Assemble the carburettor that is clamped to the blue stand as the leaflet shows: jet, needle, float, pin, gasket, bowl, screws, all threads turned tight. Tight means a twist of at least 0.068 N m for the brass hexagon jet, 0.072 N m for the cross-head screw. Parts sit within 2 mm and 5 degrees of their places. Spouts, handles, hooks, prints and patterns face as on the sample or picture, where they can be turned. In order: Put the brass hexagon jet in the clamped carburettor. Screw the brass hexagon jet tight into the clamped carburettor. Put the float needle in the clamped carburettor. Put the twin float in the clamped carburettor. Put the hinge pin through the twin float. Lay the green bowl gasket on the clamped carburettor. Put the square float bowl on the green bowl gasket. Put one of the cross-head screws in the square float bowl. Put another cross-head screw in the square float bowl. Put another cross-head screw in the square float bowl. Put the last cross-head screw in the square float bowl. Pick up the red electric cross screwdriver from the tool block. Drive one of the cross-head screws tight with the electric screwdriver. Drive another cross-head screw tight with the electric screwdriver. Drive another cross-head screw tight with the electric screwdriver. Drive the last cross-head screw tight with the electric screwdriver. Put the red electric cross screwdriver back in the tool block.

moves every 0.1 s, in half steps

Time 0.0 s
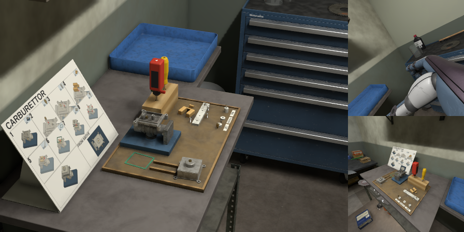C532 R676712737406526520517490598081t513490603i518589604m503590605r489590602l476588586e744710647

R496500498
B500500502
B502499507
B503498514
R496500501 B505497521
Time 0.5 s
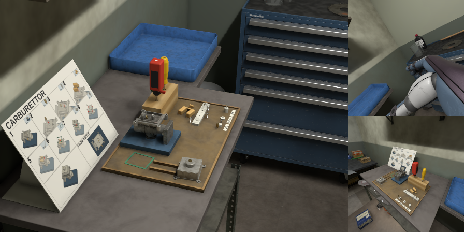C532 R674712737405526518516490598081t513490603i518589604m503590605r489590602l476588586e743710648

B507496528
B509495535
B510494542
B511494548
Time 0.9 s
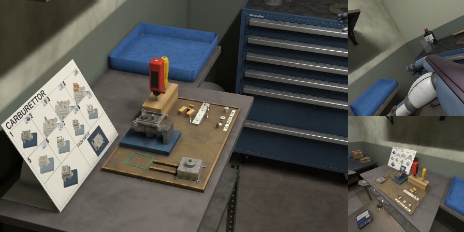C532 R660712739404526510508490599081t513490603i518589604m503590605r489590602l476588586e736710657

B513493554
B514492559
B516491565
B517491569
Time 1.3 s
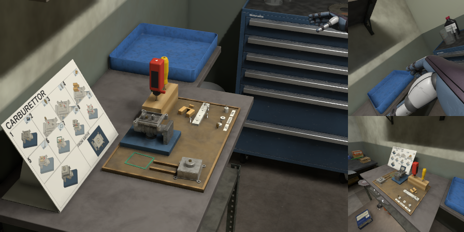C532 R631712737404526493490490599081t513490603i518589604m503590605r489590602l476588586e721710669

B518490574
B519490578
B520490581
B521490584
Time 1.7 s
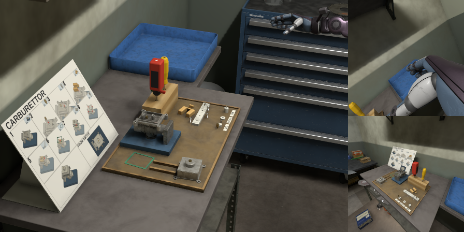C532 R601712730407526475471490595081t513490603i518589604m503590605r489590602l476588586e700710682

B521489587
B521489588
B521488589
B522488591
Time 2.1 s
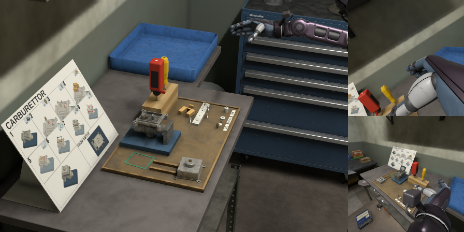C532 R560712709418526450446490584081t513490603i518589604m503590605r489590602l476588586e672710690

B522489589
B522489588
B522489589
B521489588
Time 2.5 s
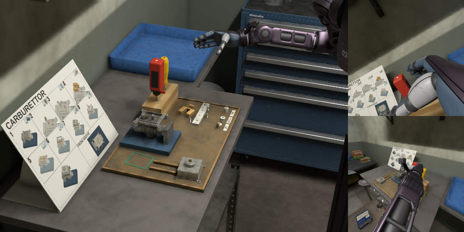C532 R530712682433526431427490567081t513490603i518589604m503590605r489590602l476588586e643710691

B521489585
B519490580
B519490577
B518491575
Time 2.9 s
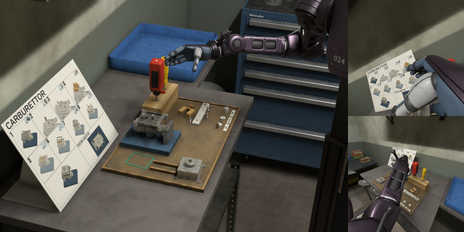C532 R509713650451526417413490548081t513490603i518589604m503590605r489590602l476588586e616710686

B517491569
B515492564
B514492559
B513492554
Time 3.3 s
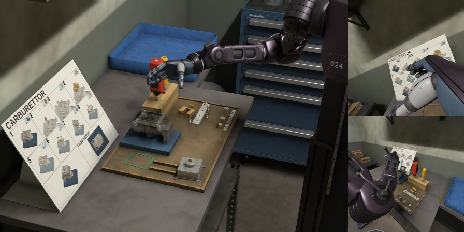C532 R498712622467526409406490531081t513490603i518589604m503590605r489590602l476588586e597710677

B511493547
B510494541
B508496535
B507496528
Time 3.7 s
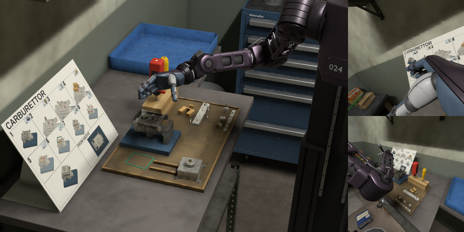C532 R493713602479526406402490519081t513490603i518589604m503590605r489590602l476588586e585710670

B505497521
B503498514
B501499507
hold
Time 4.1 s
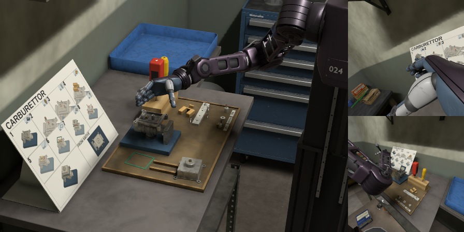C532 R492713595483526405402490515081t513490603i518589604m503590605r489590602l476588586e581710667

hold
hold
hold
hold
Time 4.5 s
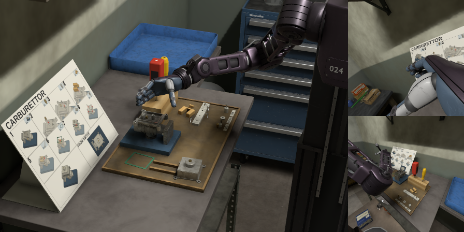C532 R492712596483526405402490515081t513490603i518589604m503590605r489590602l476588586e581710667

R502506496e498506501
R502520496e498520501
R500540497e498536501
R500554497e497542502
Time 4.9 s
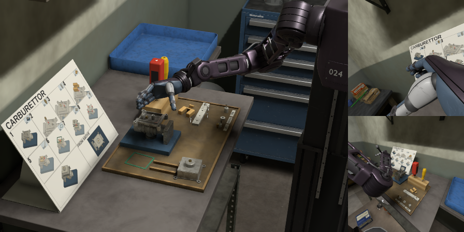C532 R492716596483526405402490515081t513490603i518589604m503590605r489590602l476588586e581713667

R500556497e497544502
R502550496e498544501
R502544496e498544501
R502544496e498544501
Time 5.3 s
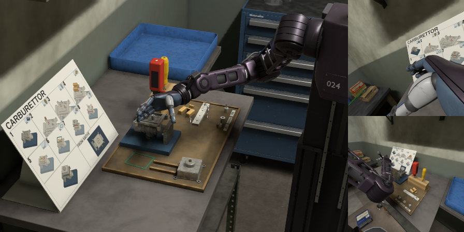C532 R492727595483526405402490515081t513490603i518589604m503590605r489590602l476588586e581722667

R500536497e497546500
R500522497e499540498
hold
hold
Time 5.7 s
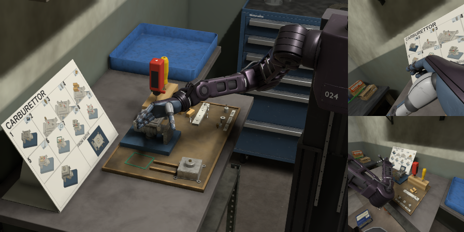C532 R492732595483526405402490515081t513490603i518589604m503590605r489590602l476588586e581730667

hold
hold
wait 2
Ri499500500m500492500r500497501
Ri497500500m500471494r500480500l501490505
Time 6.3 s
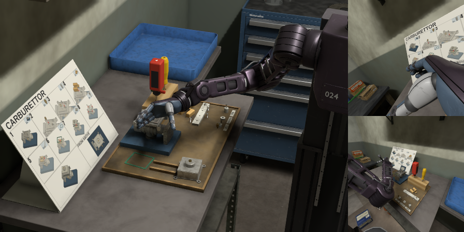C532 R492732595483526405402490515081t513490603i518589604m503588605r489590602l476588586e581729667

Ri496500500m501453476r501451484l504464503
Ri496500500m502458464r502449462l506447484
Rm502476467r502467457l505457462
Rl502481463
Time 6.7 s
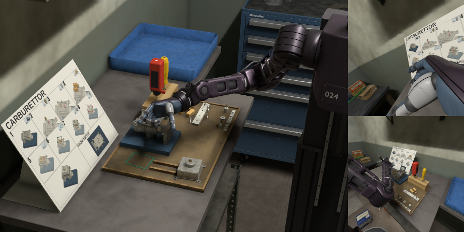C532 R492732595483526405402490515061t513490603i513588604m505538572r491534569l482535573e581729667

Rm500498493l501497480
Rm500500495r500500498l500501493
Rr500500498l500501497
R501502494501498502500
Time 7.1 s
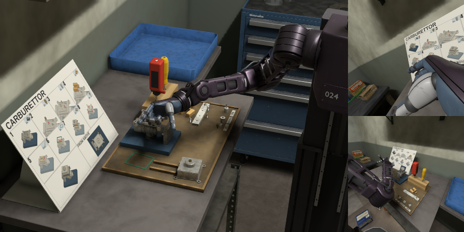C532 R492732595483526405402490515060t513489603i513588604m505537563r492533559l482533551e581729667

R503502490505496504500r500500498l500500499
R502504483509494506500r500500498e489498498
R504506475513490508500e484502495
R505510466518486511500e476500495
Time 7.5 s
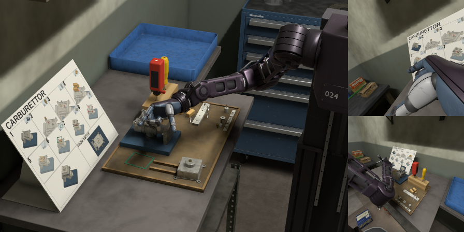C532 R493732593485530406402486511060t513489603i513588604m505537562r492533556l482533550e579729667

R507512460524480515500e469496498
R509514456527476520500e464492499
R511516452530472523500e459490498
R513518448533470528500e453488498
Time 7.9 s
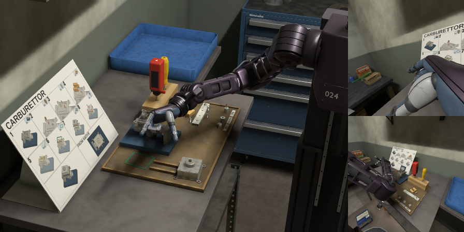C532 R494736586495545411404474493060t513489603i513588604m505537562r492533556l482533550e572728666

R517520442536466531500e449488496
R520524443539462536500e445484494
R520526443541456542500e440482490
R522528443544450545500e434478489
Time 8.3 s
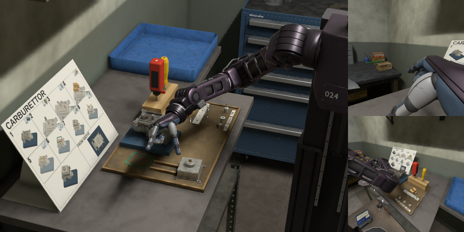C532 R498741576502566425418459461060t513489603i513588604m505537562r492533556l482533550e562726665

R525528446544446549500e432474486
R526530451544442555500e432470483
R526532455543438560500e431466482
R527534460542432563500e429462478
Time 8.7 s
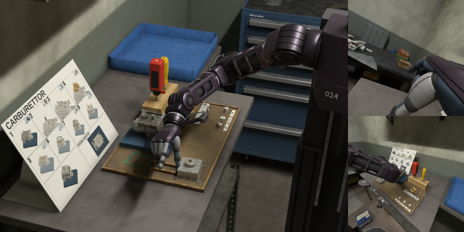C532 R502748567500585448456453423060t513489603i513588604m505537562r492533556l482533550e549720662

R524532465542428566500e428458474
R521532472540422567500
R519530476538416567500
R520530480536408565500
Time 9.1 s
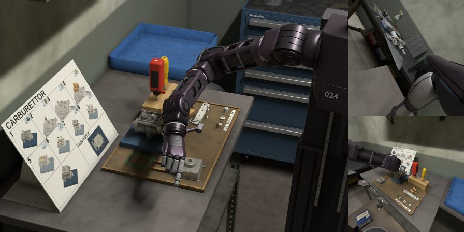C532 R505754562483593467511468406060t513489603i513588604m505537562r492533556l482533550e536712656

R521526482535402564500e427436450
R522526486534396559500e426426441
R519520496533402548500e432422436
R513512510532418533500e446424441
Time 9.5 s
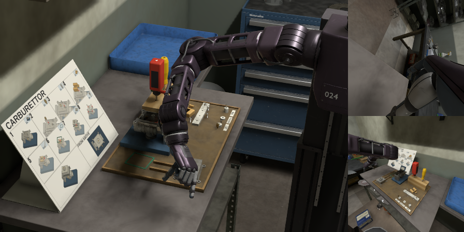C532 R508760560465589470578511439060t513489603i513588604m505537562r492533556l482533550e522698645

R502502526533438520500e458422451
R488494544534454515500e470422463
R474488562535464514500e481424474
R462480579536472511500e488422491
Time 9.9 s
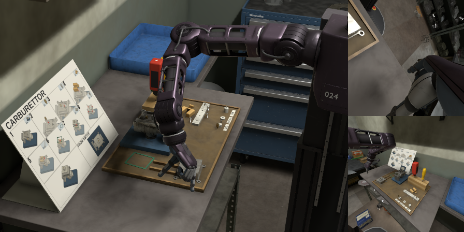C532 R506759567463590478591531474060t513489603i513588604m505537562r492533556l482533550e515683638

R452472596534480509500
R450464613533488508500e509420518
R451460622532494506500e517432530
R457454632530500503500e526444545
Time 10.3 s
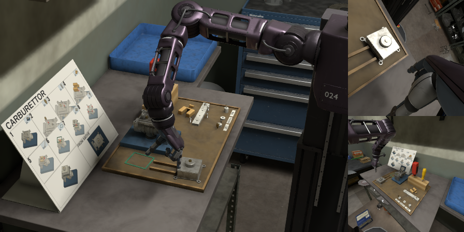C532 R497753587460591493591539491060t513489603i513588604m505537562r492533556l482533550e516667640

R465454646527506500500e533442550
R481456644522512496500e538450554
R495462641517516492500e542458556
R510468637512518489500e547468560
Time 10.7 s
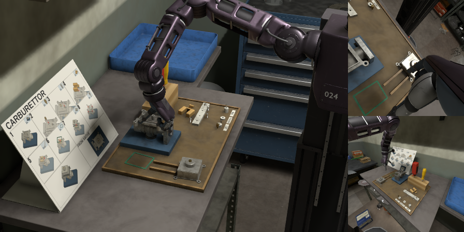C532 R492744616462592509592539491060t513489603i513588604m505537562r492533556l482533550e523656650

R526476631508520487500e550480563
R537486622504522485500e551490562
R548494611500522483500e552498559
R558504597496522481500e551506554
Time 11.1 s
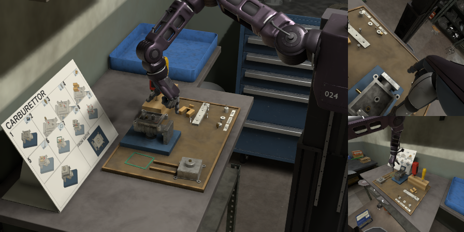C532 R498741641473595515593530479060t513489603i513588604m505537562r492533556l482533550e534653662

R564510585494520482500e548514551
R567514572491520482500e548516547
R566518558490518483500e544520542
R565520546488516484500e540524537
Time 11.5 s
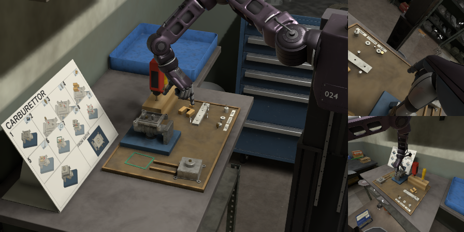C532 R511744656486598512592517465060t513489603i513588604m505537562r492533556l482533550e544656672

R561520534486514485500e536522531
R556520525488512487500e532522526
R550518517490512487500e526522521
R541516512492508489500
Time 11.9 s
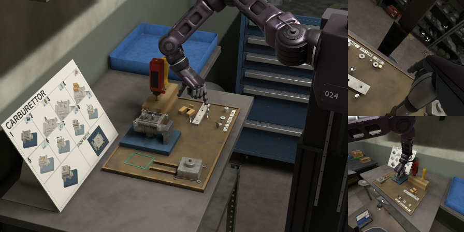C532 R523748662496600504590505456060t513489603i513588604m505537562r492533556l482533550e551660677

R532512509492506493500
R522508503495504496500
hold
R506500498
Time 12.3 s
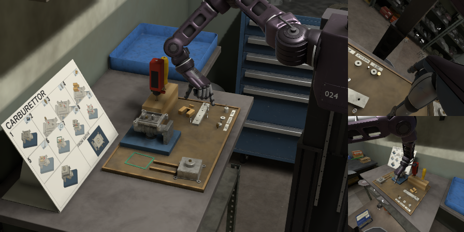C532 R528750663499600500588500453060t513489603i513588604m505537562r492533556l482533550e553661679

hold
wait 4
R502498493
hold
hold
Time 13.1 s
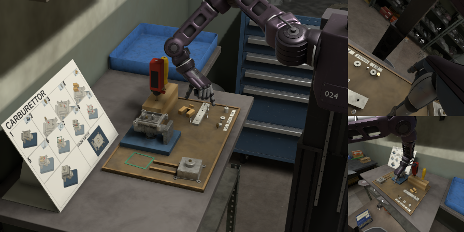C532 R528750663500600500588500453060t513489603i513588604m505537562r492533556l482533550e553661679

hold
R512512499499502498500t500508501i500492501e495498496
R526526501499504498500t500512501i500488501e492500496
R542544506500506500500t500515501i500488500e498508501
R553554508500506500500t500512500
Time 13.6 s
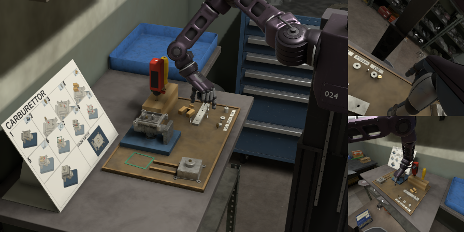C532 R532755664500600500587500451043t513501605i513575606m505537562r492533556l482533550e553661679

R559560508500506500500t500512500i500493499
R556558508500506500500t500513500i500488500e526540518
R544546505t500512500i500487500
R531532502500504500500t500510500i500488500
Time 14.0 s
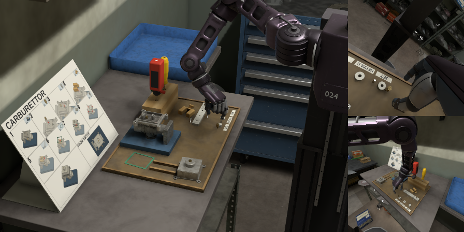C532 R542766666500600499585500448022t513515605i513564605m505537562r492533556l482533550e557668682

R517516500t500509500i500490500
Rt500502500i500495500
Rt500503500i500496500
Rt500503499i500496499
